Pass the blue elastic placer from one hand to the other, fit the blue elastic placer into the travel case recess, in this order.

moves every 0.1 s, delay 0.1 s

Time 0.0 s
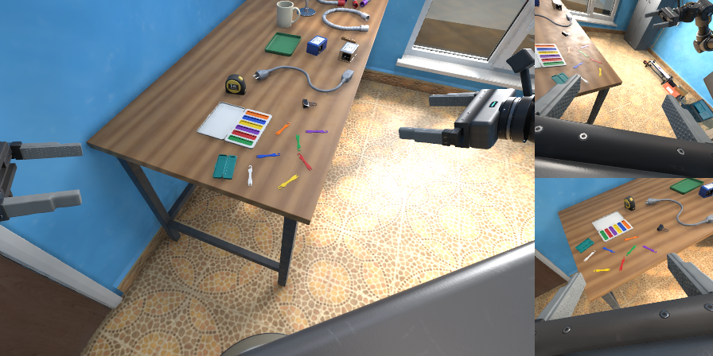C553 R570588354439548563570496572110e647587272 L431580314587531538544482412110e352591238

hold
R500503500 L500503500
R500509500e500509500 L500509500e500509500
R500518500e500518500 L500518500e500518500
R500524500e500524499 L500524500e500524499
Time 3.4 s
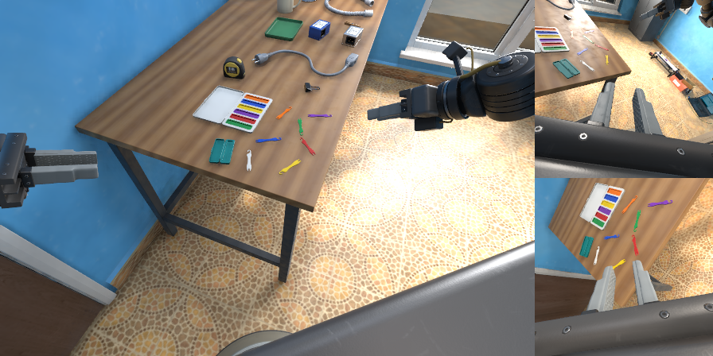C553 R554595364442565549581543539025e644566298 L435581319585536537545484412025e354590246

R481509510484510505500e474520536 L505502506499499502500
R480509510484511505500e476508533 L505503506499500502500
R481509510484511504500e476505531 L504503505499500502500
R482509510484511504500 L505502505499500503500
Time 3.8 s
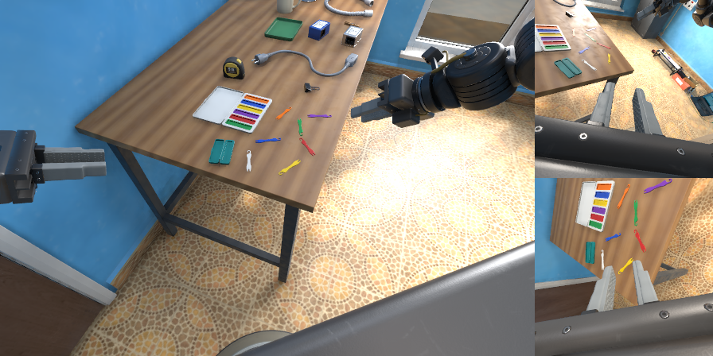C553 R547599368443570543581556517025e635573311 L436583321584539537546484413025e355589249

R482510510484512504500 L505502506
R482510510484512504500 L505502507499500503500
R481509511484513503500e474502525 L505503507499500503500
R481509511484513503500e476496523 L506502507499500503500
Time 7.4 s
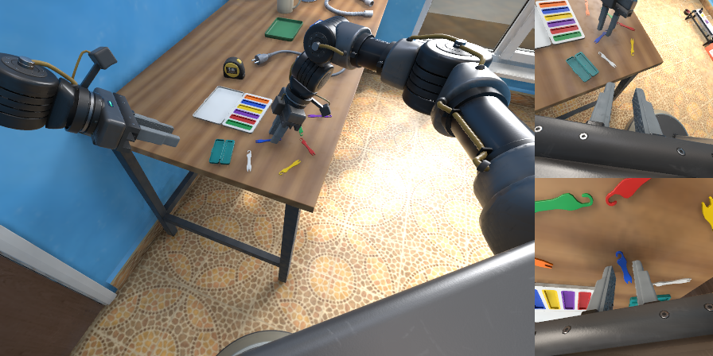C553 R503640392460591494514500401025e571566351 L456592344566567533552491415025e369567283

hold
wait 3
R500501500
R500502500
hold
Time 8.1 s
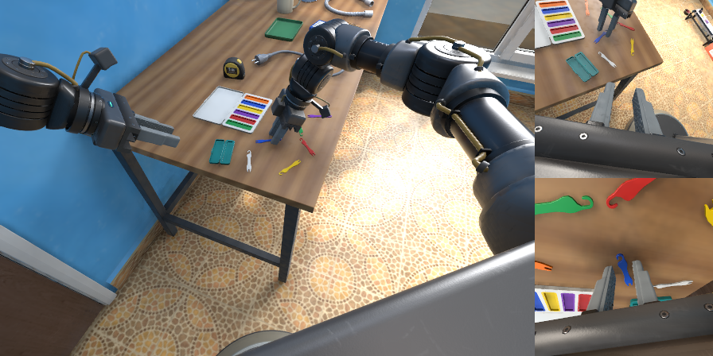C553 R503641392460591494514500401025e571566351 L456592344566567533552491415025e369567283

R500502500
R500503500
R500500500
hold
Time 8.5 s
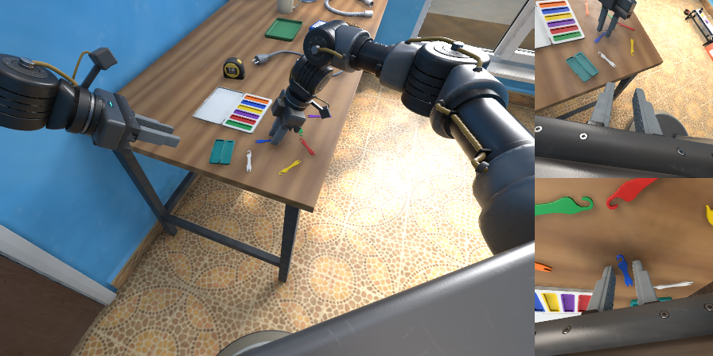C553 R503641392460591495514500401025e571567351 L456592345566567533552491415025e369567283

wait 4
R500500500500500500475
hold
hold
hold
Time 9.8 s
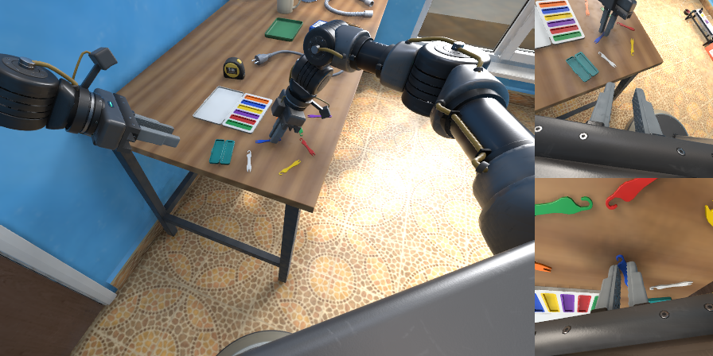C553 R503641392460591494514500401011e571567351 L456592344566567533552491415025e369567283

R499487499500498500500 L514506517497500508500e521481523
R497479496500496500500 L523510528496499512500e534468534
R494474493500493500500 L528513534495499515500e545458537
R487471487500489500500e492473503 L529517535495499516500e553462537
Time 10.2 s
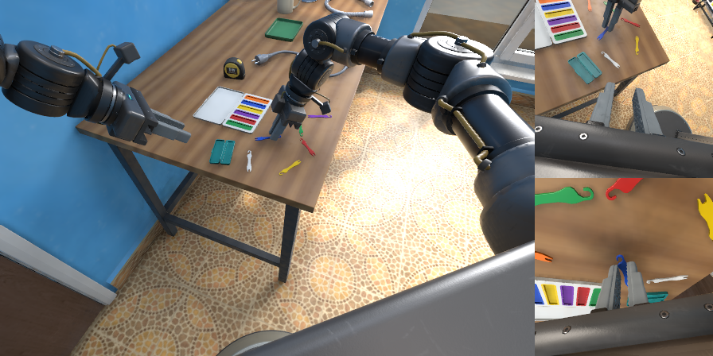C553 R502637391460591493517500401011e571564351 L461595351559574530553493415025e377561291

R482471482500486500500e489468502 L527519533496499515500e557468532
R478475477499484499500e483475503 L522521526497499512500e549477525
R475477476499483500500e479478502 L518519521498499509500
R477484477499484501500e482479501 L512517513499499506500
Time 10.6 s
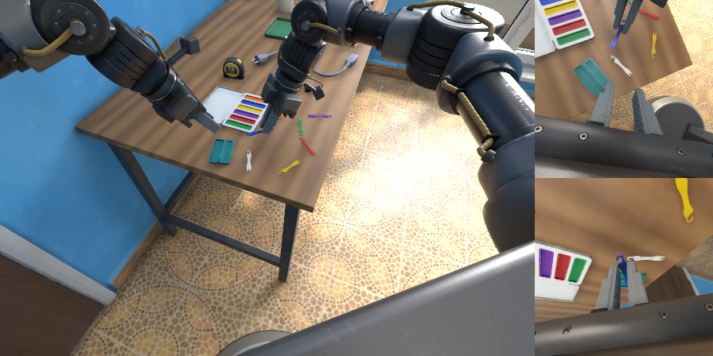C553 R496625385462591486534500406011e567553352 L472602364543587526554498416025e398547304

R481489480500486501500e486484500 L509514508500499504500
R486492485500490501500 L505510505500500502500
R490494489499493500500 L503507503500500501500
R494497494499496500500 L502504501
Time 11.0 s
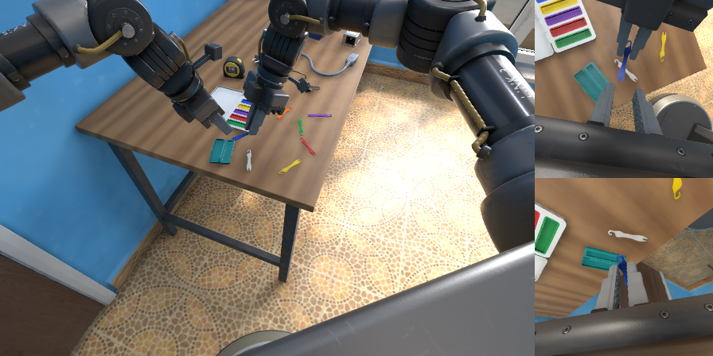C553 R487619376465591478553500415011e559546353 L476608368537590524555500416025e408547308

hold
hold
hold
L503506502
L505513504499499500500
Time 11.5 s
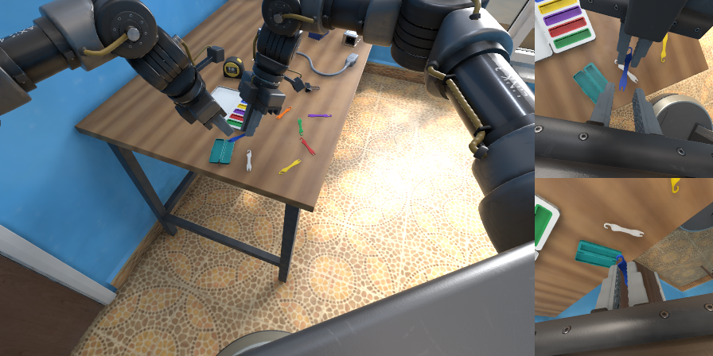C553 R486619375465591477555500416011e558546353 L476609368537590525555500416025e408547308

L508519505
L508520505
L507517504
L504512503
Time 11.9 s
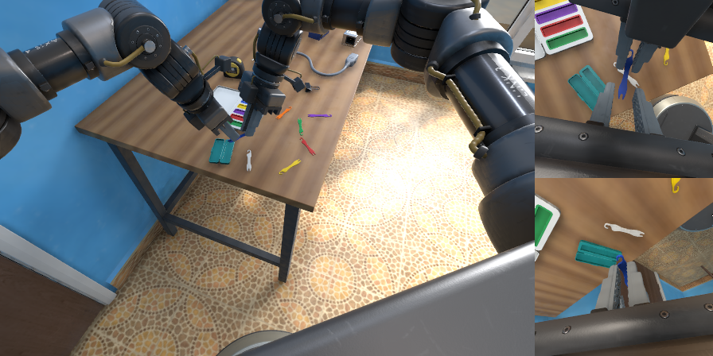C553 R486619375465591477555500416011e558546353 L479615370537590524556499417025e412551309

L503507501
L501502500
hold
hold
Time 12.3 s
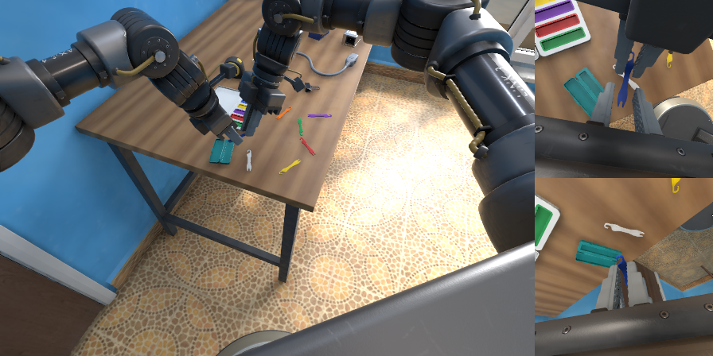C553 R486619375465591477555500416011e558546353 L480619371537590524556500417025e414553309

hold
hold
L500499500500500500475
hold
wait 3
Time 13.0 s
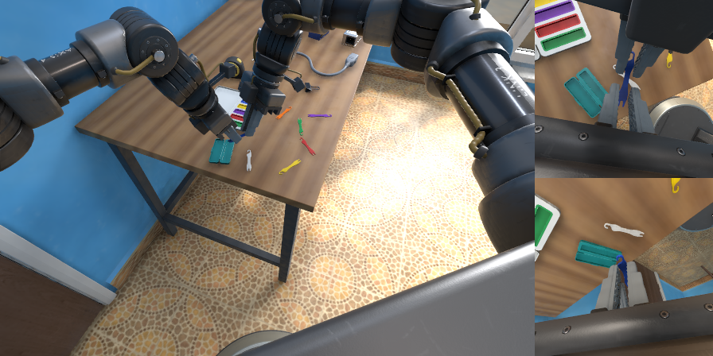C553 R486619375465591477555500416011e558546353 L480619371537590524556500417011e414553309

hold
hold
L500500500
hold
hold
R500500500500500500519
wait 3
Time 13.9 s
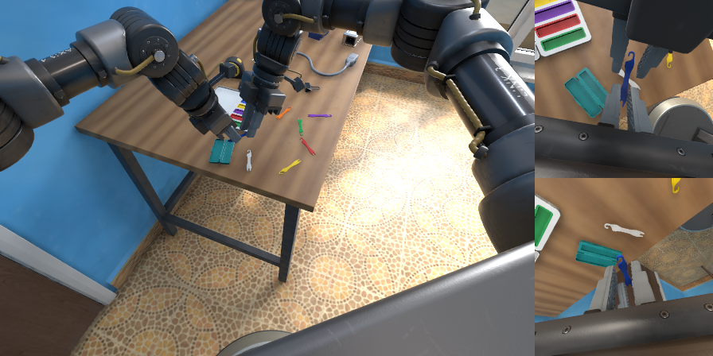C553 R486619375465591477555500416028e558546353 L480619371537590524556500417011e414553309

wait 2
R505496502 L496500498500498500500
R513490507501500500500 L489500494500495501500
R521486512502500500500e513483498 L484500492499491501500
R524485512503500499500e517481498 L485500494498486502500
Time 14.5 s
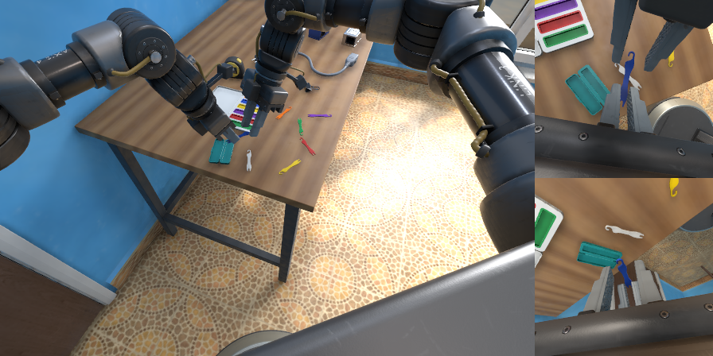C553 R489617376465591477555500416030e560544352 L478619370535590525558500419011e412553309

R524485511503501498500e516484498 L489500499497482502500
R523487509503501498500e514489498 L494500503497481502500
R521490508504500498500e515490497 L497501505498481502500
R519491507504500498500 L499501506499481501500
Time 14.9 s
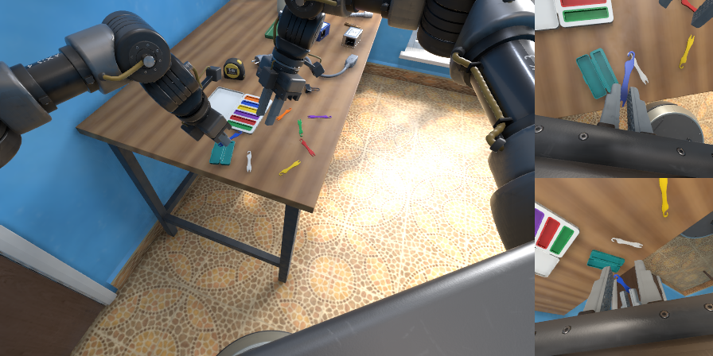C553 R499612382467593482554503416030e568538351 L473620370526592530577499437011e411554309

R519490506504501498500 L500501507499480501500
R520489506505501498500 L500503507500480501500
R523489506506500497500e518483494 L500507507501481501500e516495503
R528488507507501496500e521480492 L499511507501481501500e515497503
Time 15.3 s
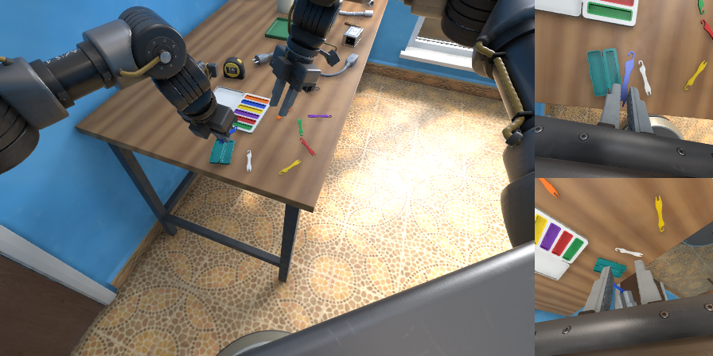C553 R506608384469594488554507416030e573535350 L473620372517592534591499458011e416553310

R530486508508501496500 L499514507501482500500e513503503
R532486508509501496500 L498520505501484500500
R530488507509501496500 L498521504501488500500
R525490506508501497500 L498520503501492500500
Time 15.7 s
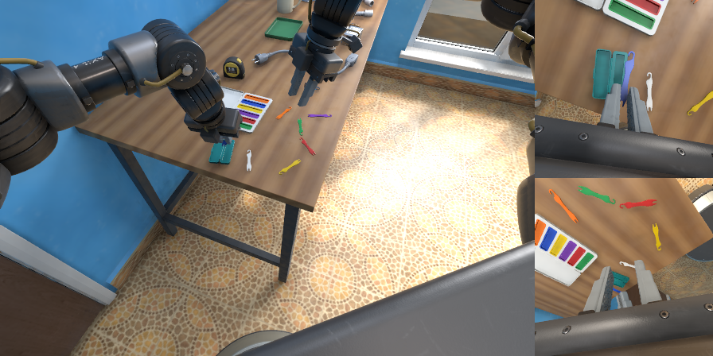C553 R518602387474597499553513416030e582528347 L473625375507592538598500482011e421554311

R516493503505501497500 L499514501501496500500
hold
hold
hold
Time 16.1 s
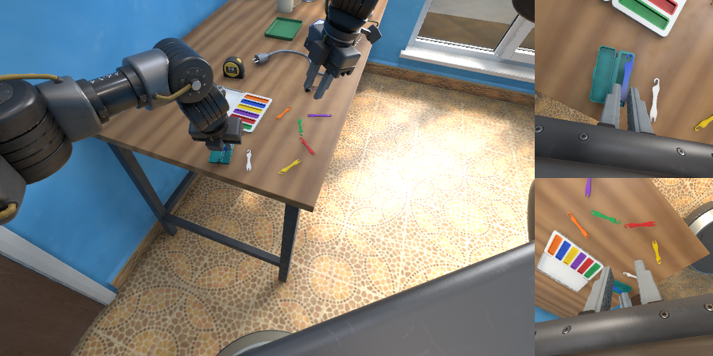C553 R526599389478597507553518417030e588526344 L472631376504592540599500489011e423558311

hold
L499502499504500500500
L498505499509500499500
L497510499512500499500
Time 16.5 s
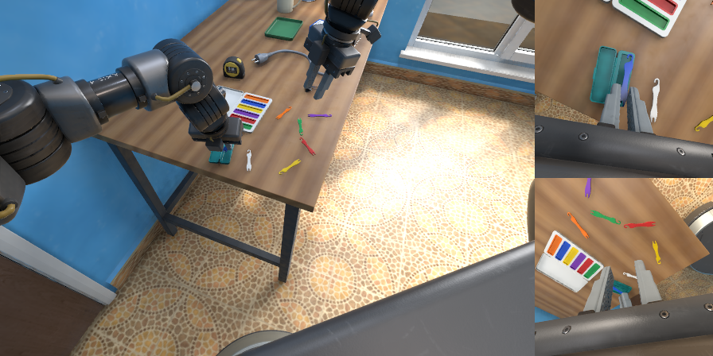C553 R525599389478597507553518417030e587526344 L472632376504591541599500489011e422558311

L497512500512499499500
L498512499509500499500
L500509499505500499500
L500505500
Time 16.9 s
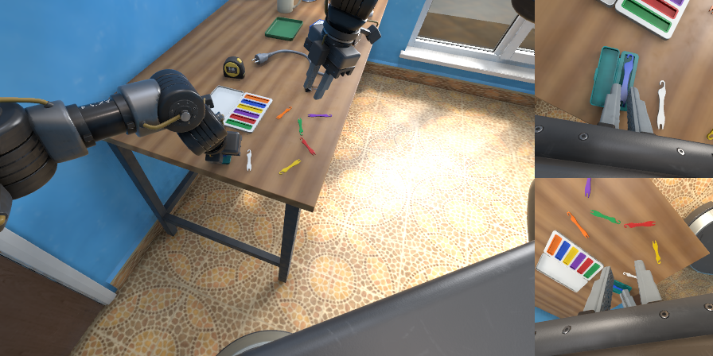C553 R525599389478597507553518417030e588526345 L471636375505583555599501490011e415564309

hold
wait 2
L500500500
L500502500
L500503500
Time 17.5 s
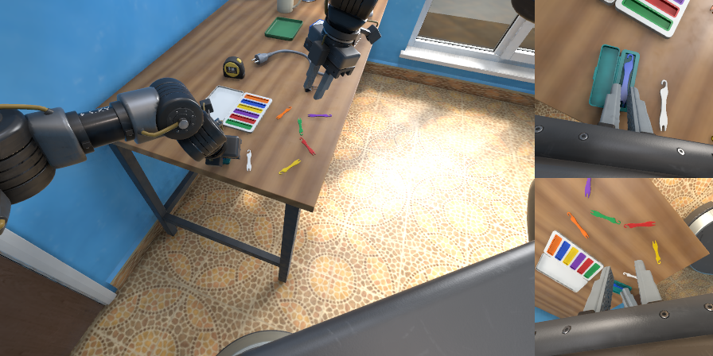C553 R525599389478597507553518417030e588526345 L471637375506583556599500490011e414565309

L500503500
L500502500
L500502500
L500503500
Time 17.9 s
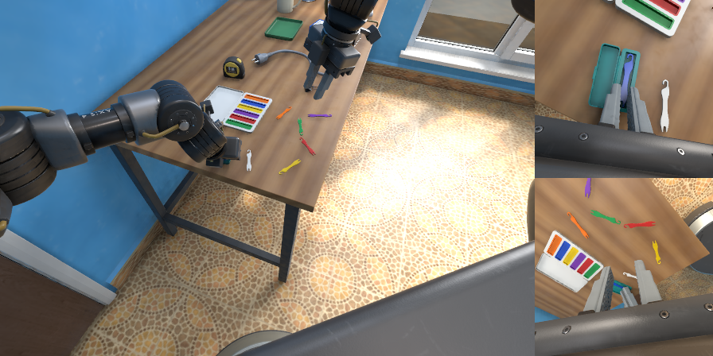C553 R525599389478597507553518417030e588526345 L471638376506583556599500490011e414566309

L500500500
hold
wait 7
L500499500500500500510
hold
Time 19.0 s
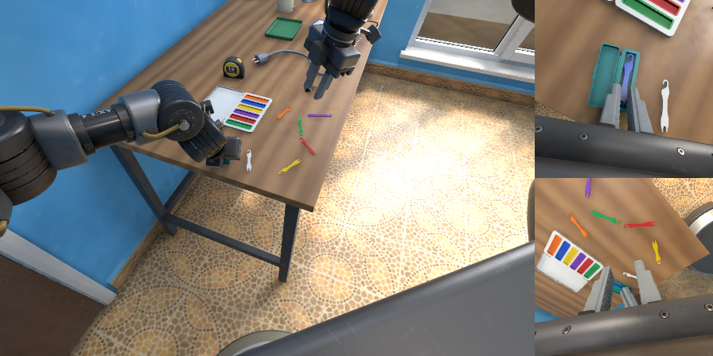C553 R525599389478597507553518417030e588526345 L471638376505583556599500490011e414566309

hold
hold
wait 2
L500495499
L500486498
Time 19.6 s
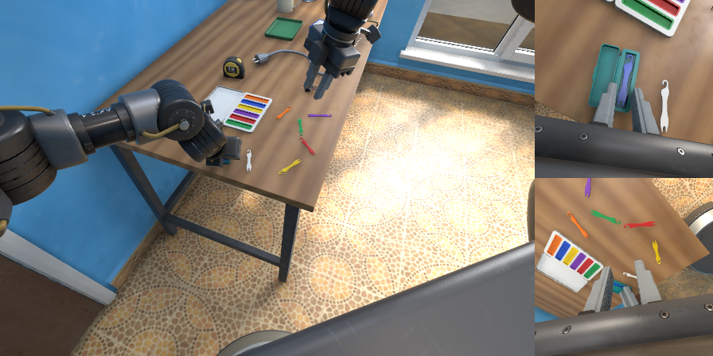C553 R525599389478597507553518417030e588526345 L471638376506583556599500490021e414566309

L499473496
L499464493
L499461491
L499465490
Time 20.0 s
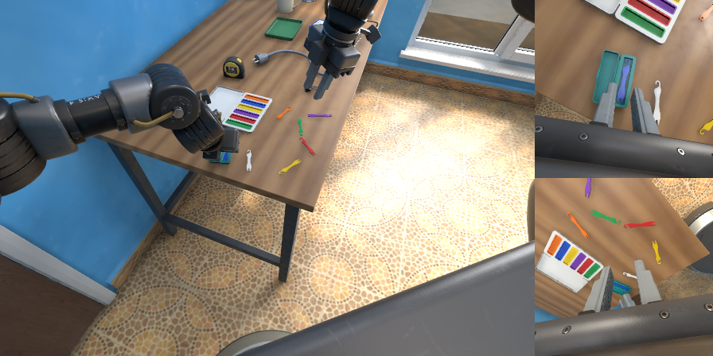C553 R525599389478597506553518417030e588526345 L471627374506582556599500490021e412558309

L499472491
L499479493e499480501
L500487495e500485500
Le500490499
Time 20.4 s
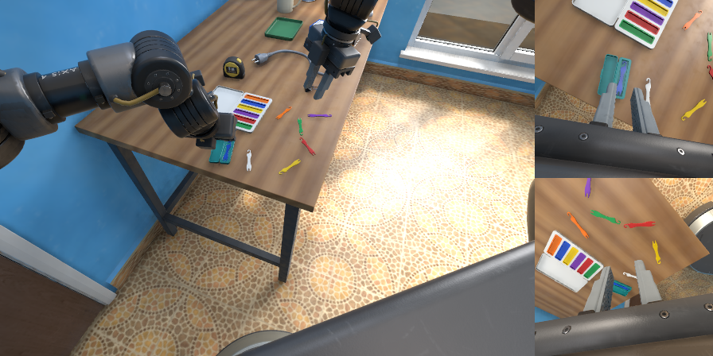C553 R525599389478597507553518417030e588526345 L471617370506583556599500490021e411552309

L500499499
hold
hold
hold
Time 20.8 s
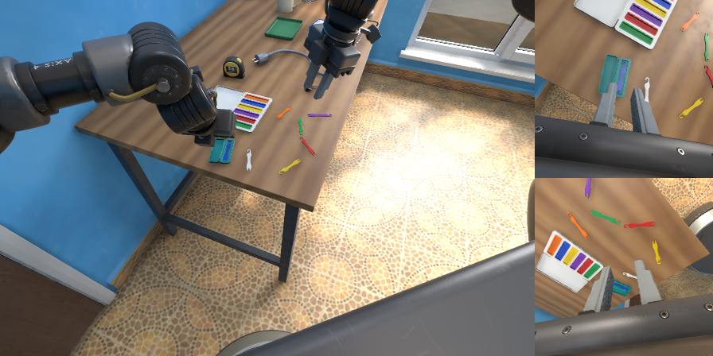C553 R525599389478597507553518417030e588525344 L471615370506583556599500490021e411549309

hold
hold
hold
hold
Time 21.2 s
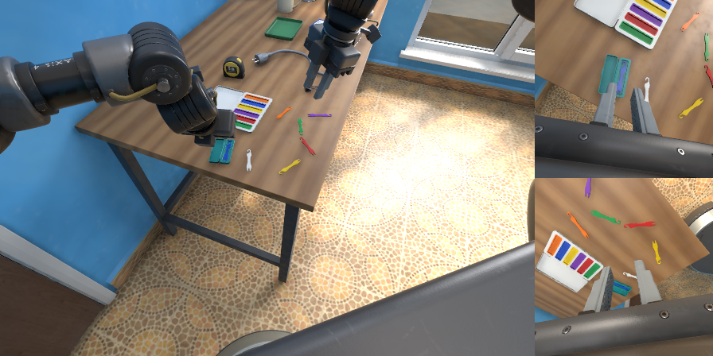C553 R525599389478597507553518417030e588525345 L471615370506583556599500490021e411549309

hold
hold
hold
hold
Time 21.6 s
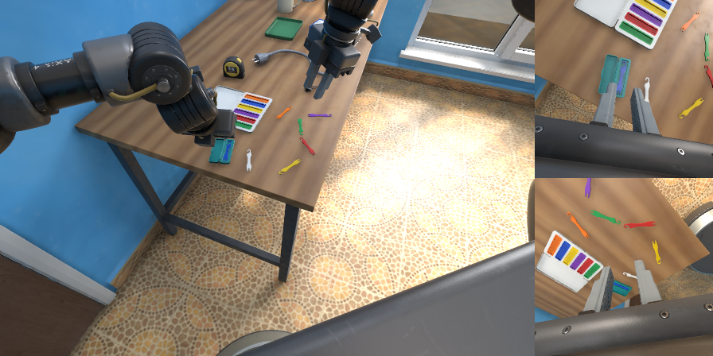C553 R525599389478597507553518417030e588525345 L471615370506583556599500490021e411549309

done
